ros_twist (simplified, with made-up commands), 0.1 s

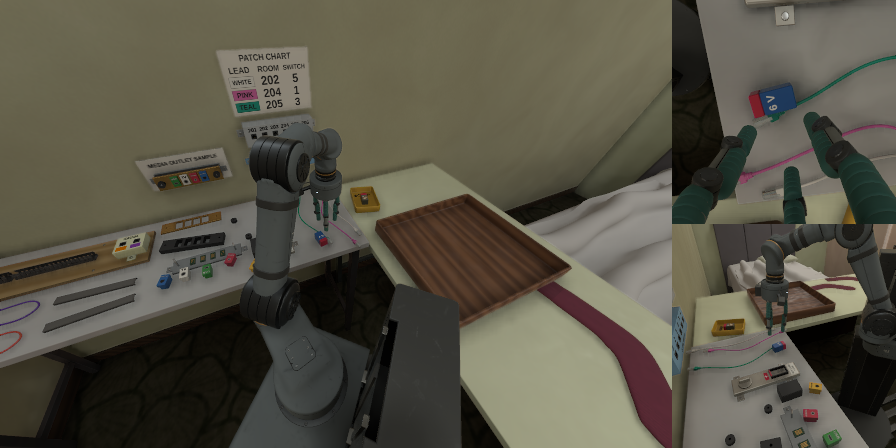R 219 -463 998, 4 -5 -100, 99 -16 5, 54. Base. Head -69 44. Camera -30 92 1559, 26 -68 -69, -93 -36 0

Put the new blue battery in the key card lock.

twist: {linear: {x: 0.014, y: 0.068, z: 0.009}, angular: {x: 0.07, y: 0.08, z: 0.80}}
gripper: {position: 0.054}
cmd_vel: {linear: {x: 0.000, y: 0.000}, angular: {z: 0.00}}
head: {pan: 0.00, tilt: 0.00}
